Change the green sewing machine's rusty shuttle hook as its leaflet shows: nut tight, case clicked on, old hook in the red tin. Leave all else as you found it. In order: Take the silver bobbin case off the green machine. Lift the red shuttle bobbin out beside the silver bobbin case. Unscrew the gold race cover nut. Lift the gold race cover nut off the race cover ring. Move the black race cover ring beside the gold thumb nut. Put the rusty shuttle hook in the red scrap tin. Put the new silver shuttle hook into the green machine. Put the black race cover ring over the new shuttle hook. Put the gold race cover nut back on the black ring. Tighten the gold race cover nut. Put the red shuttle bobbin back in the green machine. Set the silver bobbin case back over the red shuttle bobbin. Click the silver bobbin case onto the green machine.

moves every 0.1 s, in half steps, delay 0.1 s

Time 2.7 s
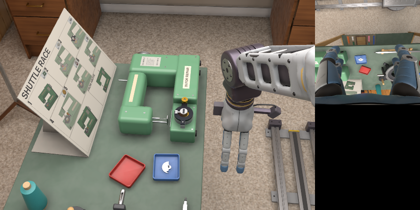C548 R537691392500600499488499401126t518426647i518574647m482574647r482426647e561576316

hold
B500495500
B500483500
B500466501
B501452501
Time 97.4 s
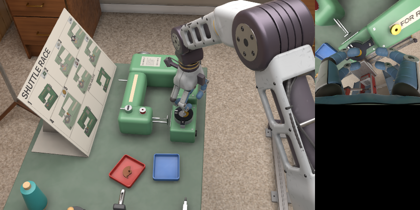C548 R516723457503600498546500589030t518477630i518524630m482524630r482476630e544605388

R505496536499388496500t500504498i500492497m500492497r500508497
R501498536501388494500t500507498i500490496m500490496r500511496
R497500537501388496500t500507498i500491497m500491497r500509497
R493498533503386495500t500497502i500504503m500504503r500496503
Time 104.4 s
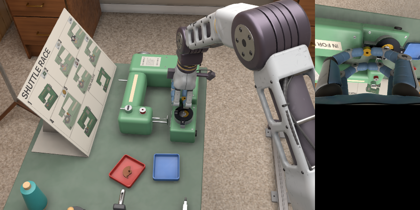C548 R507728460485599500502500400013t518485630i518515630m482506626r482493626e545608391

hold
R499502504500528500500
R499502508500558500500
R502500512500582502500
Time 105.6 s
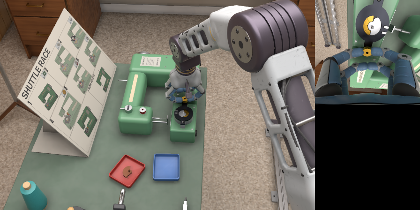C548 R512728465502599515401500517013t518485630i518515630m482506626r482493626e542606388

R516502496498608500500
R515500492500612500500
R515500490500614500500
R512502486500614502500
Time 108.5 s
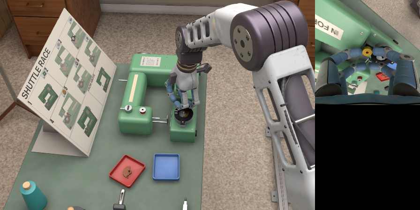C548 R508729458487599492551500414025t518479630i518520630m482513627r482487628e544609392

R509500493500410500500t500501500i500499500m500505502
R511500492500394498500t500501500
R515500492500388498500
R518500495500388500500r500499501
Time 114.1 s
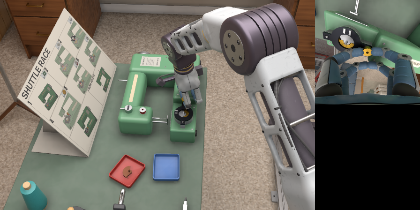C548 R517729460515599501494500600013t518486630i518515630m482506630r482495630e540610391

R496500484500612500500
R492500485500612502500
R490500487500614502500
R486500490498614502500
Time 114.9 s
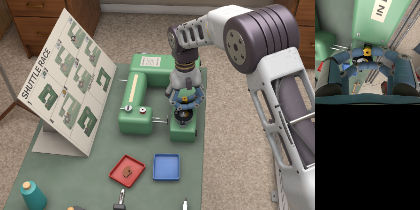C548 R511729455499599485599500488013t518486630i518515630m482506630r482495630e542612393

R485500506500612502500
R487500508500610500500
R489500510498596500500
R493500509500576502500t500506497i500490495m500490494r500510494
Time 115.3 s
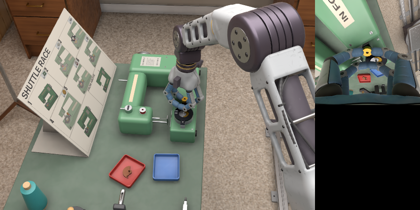C548 R508729457490599490568500427013t518485630i518515630m482506630r482495630e544610393

R497498507500546502500t500502499i500496498m500496498r500504498
Rt500499500i500500501m500500501r500500501
R500498500i500501500m500501500r500499500
Rt500499500
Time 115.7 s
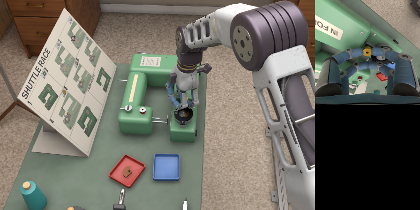C548 R507729458486599493545500411016t518484631i518516631m482507631r482494631e545609392

Ri500501499m500501499r500499499
Rt500498499i500502499m500502499r500498499
R500500500500498500500t500494500i500506500m500508500r500492500
R502500498500478500500t500493500i500507500m500511500r500488500
R505500493500450498500t500497500i500504500r500489500
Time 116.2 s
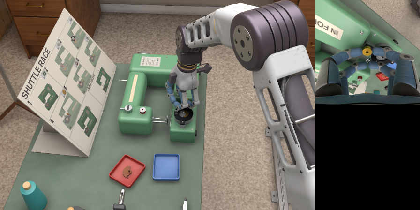C548 R507728458486599493547500412024t518480630i518520630m482512630r482489630e545609392

R509500491502422498500t500501500i500501500m500506500r500493500
R511500490500402500500t500503500i500498500
R513500492500390500500
R516500496500388498500i500498500
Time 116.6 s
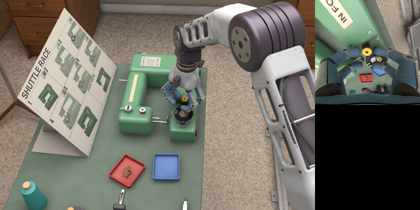C548 R510728456494599486593500464026t518480630i518521630m482520630r482480630e543611393

R518500497500388498500
R516502502500388500500
R515500504500388500500
R513500508502388498500
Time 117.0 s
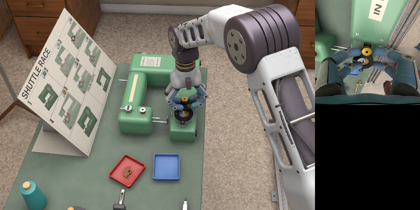C548 R513729456505599486594500534024t518480630i518520630m482520630r482480630e541612393

R512500510502388498500
R510500513500388498500
R508500515500388500500
R504500516500388500500
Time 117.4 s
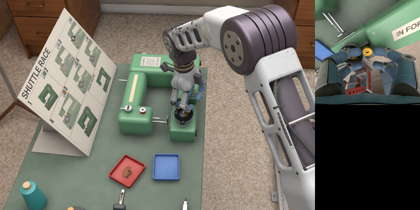C548 R516729459514599496529500596024t518480630i518520630m482520630r482480630e540611392

R500498516500388498500
R496500517500388498500
R494500517502388500500
R492498515502388500500
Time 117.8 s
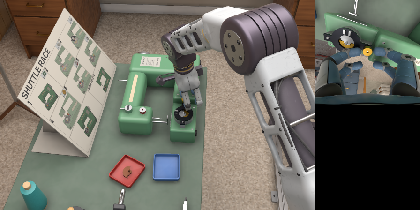C548 R516729462514599506459500591024t518480630i518520630m482520630r482480630e540609390

R490498512500388498500
R485500508500388498500
R485502506500390500500
R484500502500394500500
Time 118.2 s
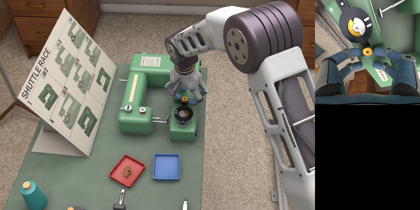C548 R513729464505599514405500533024t518480630i518520630m482520630r482480630e542607388

R486500500500398500500
R485500496500398500500
R487502496500398500500
R487502492500398500500
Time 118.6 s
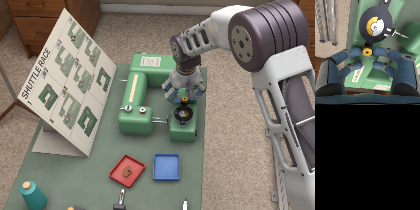C548 R510729464494599514409500459024t518480630i518520630m482520630r482480630e544606389

R488502490500396500500t500502500i500498500m500498500r500502500
R490500487502394500500t500505500i500495500m500495500r500505500
R494500487502396500500
R496500488500410500500t500504500i500495500m500495500r500505500
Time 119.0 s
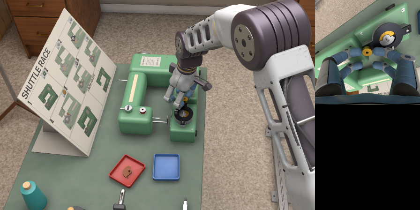C548 R507729462486599506462500408019t518483630i518518630m482517630r482483630e545607390

R499500490500430498500t500498500i500495500m500495500r500505500
R499500494500462500500i500500499m500495500r500505500
R500500498500486500500i500500499m500495500r500505500
Rm500495500r500505500
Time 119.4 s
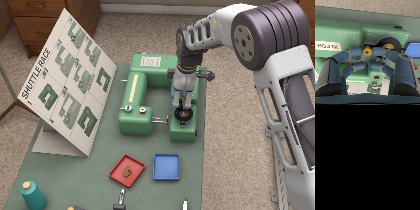C548 R507729460485599500502500400018t518482631i518516631m482512630r482489631e545608391

Rm500495500r500505500
Rm500495500r500505500
Rt500503499i500497499m500498499r500502499
Rt500507498i500492497m500495496r500506496
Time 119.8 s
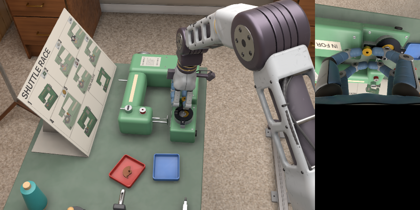C548 R507729460485599499503500400019t518482631i518517631m482507631r482493631e545608391

Rt500509496i500488494m500490493r500510493
R500500500500506500500t500508496i500488493m500490493r500510493
R501500504500530500500t500509495i500486493m500489493r500511493
R501500508500558500500t500509496i500487494
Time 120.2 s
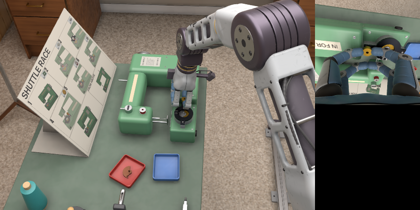C548 R507729460485599500498500400014t518485630i518515630m482506629r482494629e545608391

R504500512500584500500
R506500513500598500500
R510500513500604502500
R512500510500604502500
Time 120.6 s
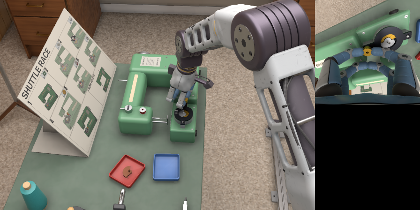C548 R508729463488599509441500420013t518486630i518515630m482506629r482494629e544606389

R513500508500602502500
R513500506498602500500
R515500504498602500500
R516500500500604500500
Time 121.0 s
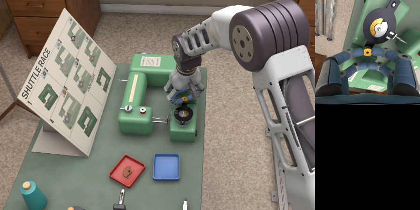C548 R511729465497599514402500482013t518486630i518515630m482506629r482494629e543606389

R516500498500606502500
R515500494500608502500
R515500492500612500500
R513500490500612500500
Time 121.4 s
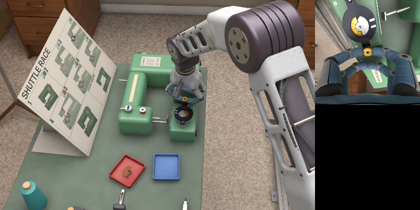C548 R515729464510599512423500564013t518486630i518515631m482506629r482494629e541608389

R510500486500612500500
R506500485500614502500
R504500483500614502500
R502500484500612500500
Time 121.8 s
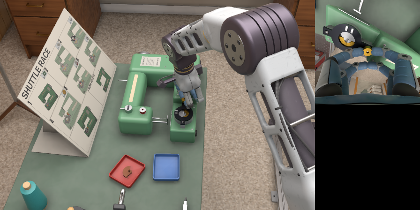C548 R517729460515599501495500600013t518486630i518515631m482506629r482494629e540610391

R498500484498612500500
R494502485500612502500
R492502487500612502500
R488500490500614502500
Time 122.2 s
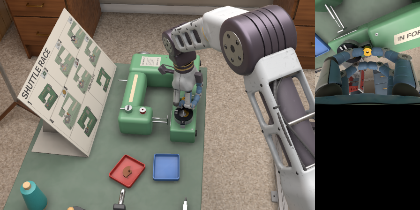C548 R515729457511599490569500572013t518486630i518515631m482506629r482494629e541612393

R487500492500614500500
R485500494498612500500
R486500498498612502500
R484500500500612502500
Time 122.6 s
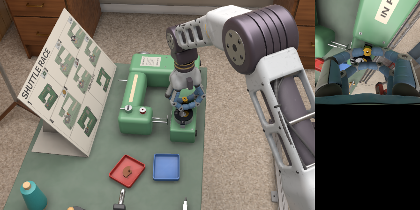C548 R512729455502599485600500509013t518486630i518515631m482506629r482494629e542612394

R484500504500614500500
R487500508500614500500
R489500510500604502500
R491500509500586502500
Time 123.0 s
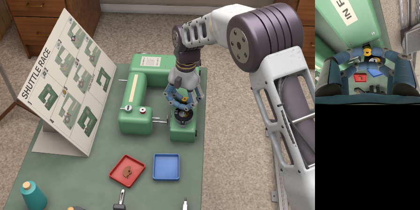C548 R508729457489599489568500427013t518486631i518515630m482506629r482494629e544610393

R495500507500562500500t500505498i500493497m500493497r500506497
R499498504500530500500t500501500i500499500m500499500r500501500
Rt500499500i500501500m500501500r500499500
hold
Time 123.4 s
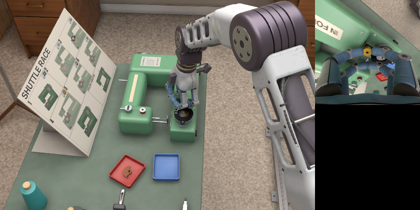C548 R507729458487599493546499411015t518485631i518516631m482506630r482494630e544609392

Rt500499499i500500499m500501499r500499499
Rt500499499i500501499m500501499
Rt500495500i500504500m500504500r500496500
R500498498500490500500t500493500i500508500m500511501r500489501
R503500495500466500500t500496500i500506500m500511501r500488501
R505500491500436500500t500500499i500502500
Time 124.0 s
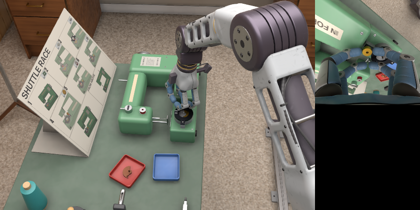C548 R508728458487599492551500414027t518478631i518521631m482514630r482487630e544609392

R509500491500410500500t500502500i500499500
R513500490502394500500t500502500i500497500
R517502493502390498500
R516500496500388498500
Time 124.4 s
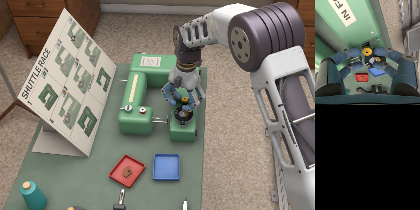C548 R510729455494599486593500464026t518480631i518521631m482519630r482480630e543611393

R516500500500388498500
R517500504500388500500
R515500508500388500500
R514500510500388498500
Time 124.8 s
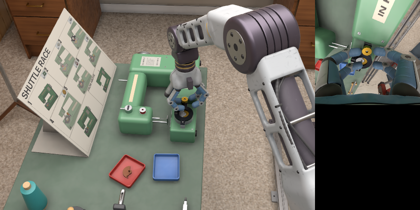C548 R514729456506599486590500544024t518480630i518520631m482519630r482480631e541612393

R512500510502388498500
R510500513502388498500
R506500515500388498500
R501500518500388498500
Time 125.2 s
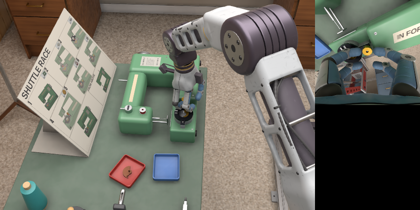C548 R517729458515599496529500596024t518480630i518520631m482519630r482480631e540610391

R498498516500388500500
R496498515500388500500
R492500515500388500500
R490500514500386498500
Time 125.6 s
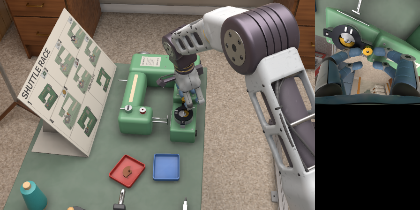C548 R516729463512599509442500581024t518480630i518520631m482519630r482480631e541608389

R488500512502386498500
R485500508502390500500
R484500504500394500500
R484500502500396500500
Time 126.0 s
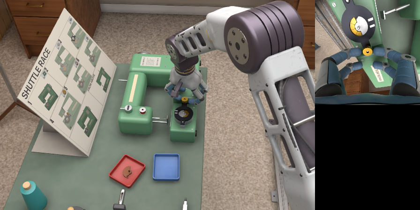C548 R513729465504599515403500523024t518480630i518520631m482519630r482480631e542606388

R486502498500398500500
R487502496500398500500
R487500494500398498500
R486500490500396498500i500499500r500501500
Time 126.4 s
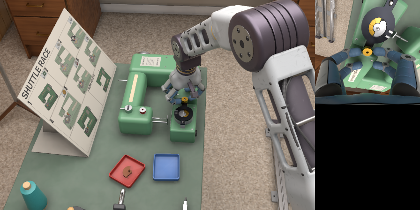C548 R510729464492599513413500451024t518480630i518520631m482519630r482480631e544606389

R488502488500396500500t500504500i500496500m500496500r500504500
R494502487500394500500t500505500i500495500m500495500r500505500
R496500486500402500500i500495500r500505500
R498498488500418500500t500503500i500495500m500495500r500505500
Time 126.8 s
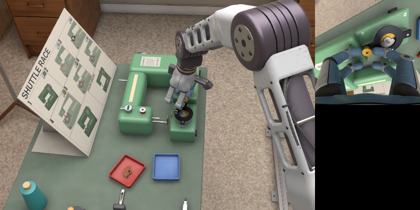C548 R507729461486599504470500405017t518484631i518517631m482516630r482484631e545607391

R499500492500446500500t500498500i500500499m500495500r500505500
R499500496500476500500i500500499m500495500r500505500
Rm500495500r500505500
Rm500495500r500505500
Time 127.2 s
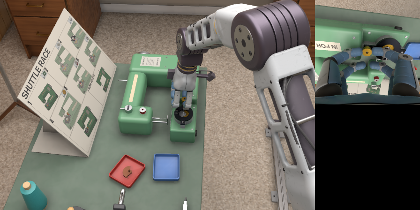C548 R507729460485599499502500400019t518482631i518517631m482511630r482489631e545608391

Rm500495500r500505500
Rt500502500m500498500r500502500
Rt500505498i500495497m500497497r500504497
Rt500508496i500490495m500492494r500508494
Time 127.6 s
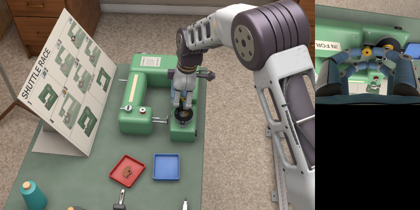C548 R507729460485599499502500400018t518483631i518517631m482507631r482493631e545608391

Rt500509495i500487493m500489492r500511492
R500500502500516500500t500508496i500488494m500490494r500510494
R501500508500544500500t500509496i500487494m500489494r500511494
R502500512500572500500
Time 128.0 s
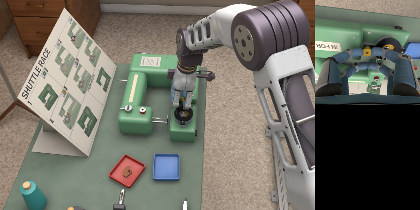C548 R507729461485599501488500401014t518485630i518515630m482505629r482495629e545608391

R504498514500592500500
R508498513500602502500
R510500513500604502500
R512500510500604500500
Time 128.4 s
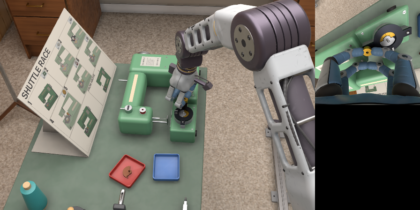C548 R508729463488599510433500426014t518486630i518515630m482505629r482495629e544606389

R513500506500602500500
R515500504500602500500
R514500502500602500500
R516500500500604502500
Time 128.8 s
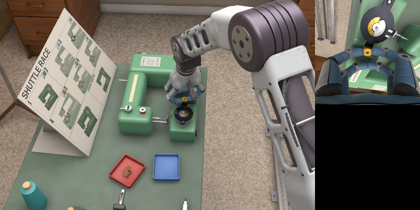C548 R511729465499599515400500491013t518486630i518515630m482505629r482495629e542606389

R516500496500608502500
R515500494498610500500
R513500490498612500500
R510500488500612502500
